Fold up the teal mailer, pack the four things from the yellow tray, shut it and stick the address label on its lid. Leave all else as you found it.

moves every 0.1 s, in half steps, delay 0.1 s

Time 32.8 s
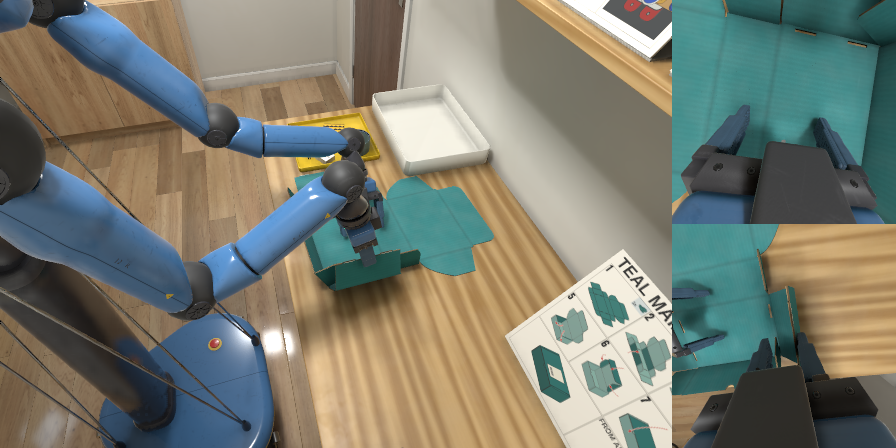C549 R514684388521598506529499404046e437650346 L515715432514587452404500472093e433639445

R518494451500500500540
R516478465501500498527 L496510505
R506464495501500491500 L493480520
R493468534501500488500 L485452534504500501500
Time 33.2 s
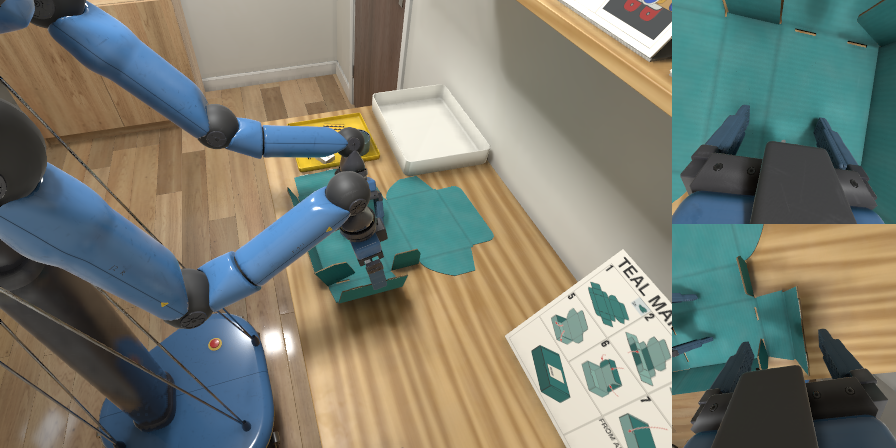C549 R517681380522597507528500404094e436651343 L515714433514587452404500472094e433639445

R474484570500500493500 L476438540510500500500
R467504590499500502500 L461448541517500500500
R466524594497500510500 L450458542526500504500
R472540591497500518500 L446466545533498506500
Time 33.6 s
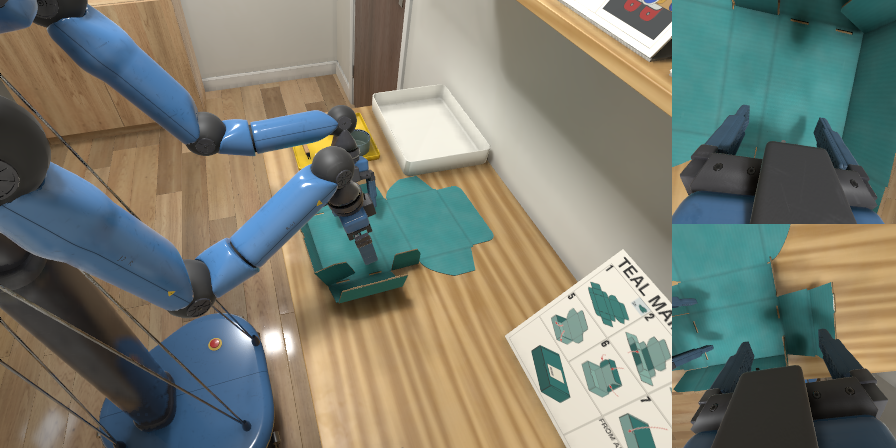C549 R512679393526596506528499404094e436651347 L510704441514590459404502472094e425644445

R476550581496500519500 L444468546534498505500
R482564563497500518500 L443468548535500506500
R489582536497500518500 L442468547534498507500
R494596515495500516500 L437472543530498507500
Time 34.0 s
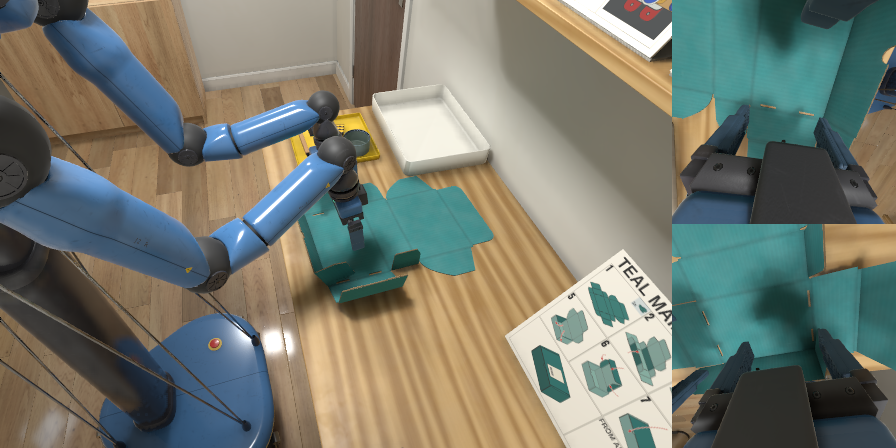C549 R507690411513599503528499404094e441647357 L498696451511598483404506472094e414649442

R498602503495500516500 L430480536526500504500
R501590498498500513500 L421492527519500504500
R502566497 L411504517
R500542497 L427508509
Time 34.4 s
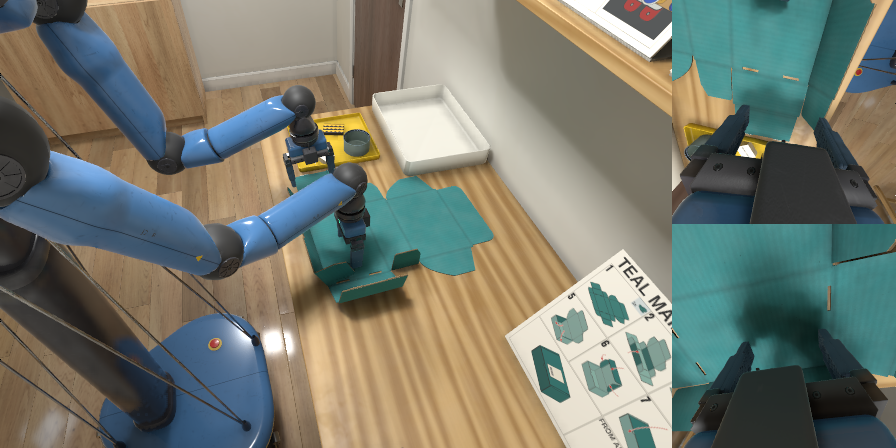C549 R506711413501600499528499404094e446643361 L483691459508600502404508472094e403653440

R498524499 L463506503
R500516500
R501522498
R501524498
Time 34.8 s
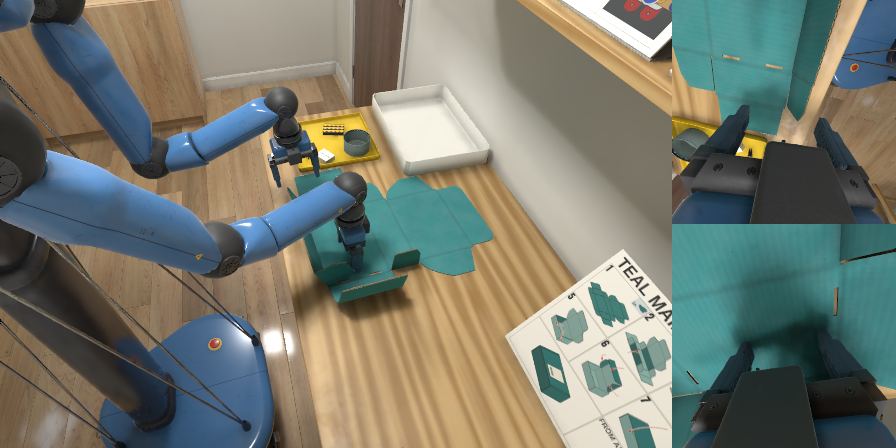C549 R506716413501600500528500404094e447643361 L473692460507600503404508472094e394654438

hold
hold
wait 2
L508504503
L509504504
